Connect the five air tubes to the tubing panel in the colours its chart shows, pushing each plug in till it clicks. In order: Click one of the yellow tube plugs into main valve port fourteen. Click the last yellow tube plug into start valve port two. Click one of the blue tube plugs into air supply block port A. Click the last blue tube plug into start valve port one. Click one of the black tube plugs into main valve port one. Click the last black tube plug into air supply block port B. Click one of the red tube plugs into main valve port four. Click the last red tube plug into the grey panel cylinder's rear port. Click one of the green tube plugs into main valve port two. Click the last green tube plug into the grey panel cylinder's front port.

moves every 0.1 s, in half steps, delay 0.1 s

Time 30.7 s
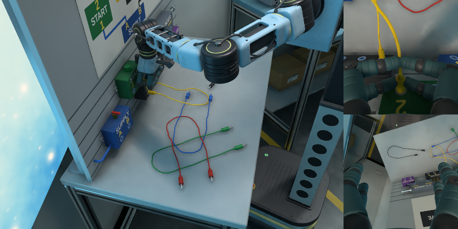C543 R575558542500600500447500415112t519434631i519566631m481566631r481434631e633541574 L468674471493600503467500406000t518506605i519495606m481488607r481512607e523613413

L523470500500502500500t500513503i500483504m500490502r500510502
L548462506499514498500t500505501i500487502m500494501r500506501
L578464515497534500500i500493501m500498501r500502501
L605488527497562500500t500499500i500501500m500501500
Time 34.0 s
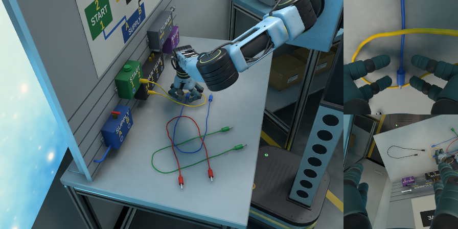C543 R575558542501600500447500415112t519434631i519566631m481566631r481434631e633541574 L500709489501600506404500529026t518521609i519479609m481479609r481521609e522625419

L503514500
L503510500
hold
hold
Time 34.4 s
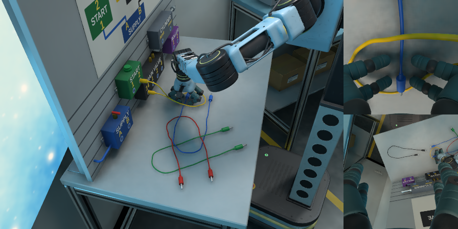C543 R575558542501600500447500415112t519434631i519566631m481566631r481434631e633541574 L500712489502600506405500531025t518521609i519479609m481479609r481521609e522626420

hold
hold
L503504500t500495500i500505500m500505500r500495500
hold
L502506499m500505500r500495500
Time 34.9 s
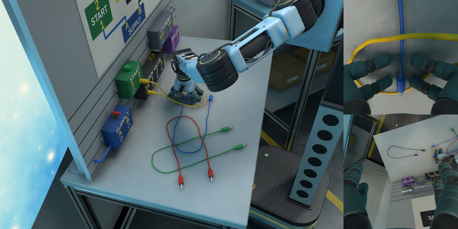C543 R575558542500600500447500415112t519434631i519566631m481566631r481434631e633541574 L500712489501600505405500531021t518518608i519481608m481481609r481519609e522626420

L502506499t500496501i500504501m500505500r500495500
L502508499t500496501i500504501m500505500r500495500
Lt500496501i500504501m500505500r500495500
L502510499t500496501i500504501m500499500r500501500
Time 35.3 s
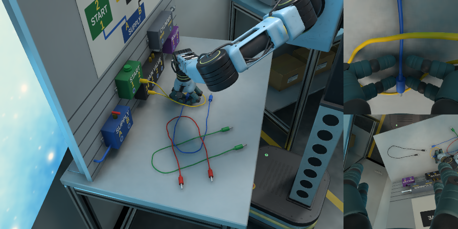C543 R575558542500600500447500415112t519434631i519566631m481566631r481434631e633541574 L500712489501600505405499531010t518513608i519487608m481486609r481514609e522626420

Lt500496502i500504502m500499500r500501500
hold
Lt500497502i500503502
Lt500496501i500503501
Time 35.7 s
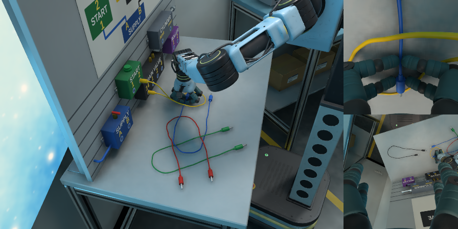C543 R575558542500600500447500415112t519434631i519566631m481566631r481434631e633541574 L500712489501600505405499531001t518508608i519491608m481485609r481515609e522626420

Li500504501
Lt501498498i500505497m500507496r500493496
Lt501491492i500515487m500518486r500482486
Lt501486486i500522477m500524475r500476475
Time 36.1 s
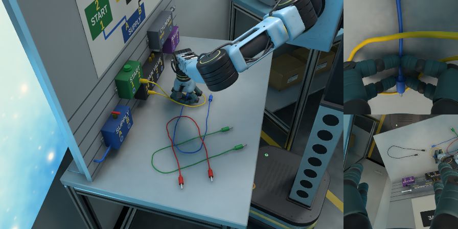C543 R575558542500600500447500415112t519434631i519566631m481566631r481434631e633541574 L500712489501600505405499531000t518506607i519492607m481487609r481513609e522626420

Lt500485485i500522476m500524473r500476473
L503506498t500486487m500523475r500476475
L503502498i500520478
L508484497
L509460495
